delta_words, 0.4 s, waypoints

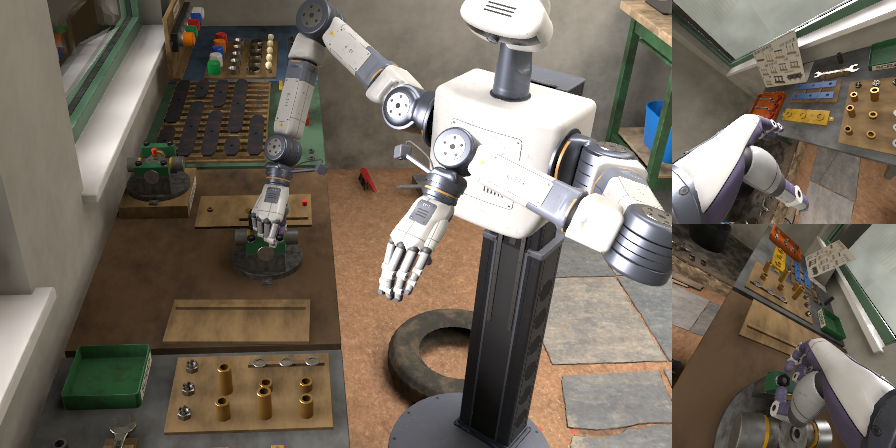R -135 989 1520, 0 100 0, -26 0 -96, 13, tips 17 27 106, 18 67 108, 6 44 74, -10 40 66, -21 39 59. L 126 736 1035, 0 100 0, 66 0 75, 96, tips 15 12 123, 21 -106 124, 4 -106 125, -13 -107 122, -28 -104 102. Base. Camera 1085, 0 52 85, 100 -1 0

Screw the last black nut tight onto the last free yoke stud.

R right 1 away 1 cw 17 close 1t500500500i500499500m500500499r500500500l500500500 L up 1 tipaway 0 B500500500
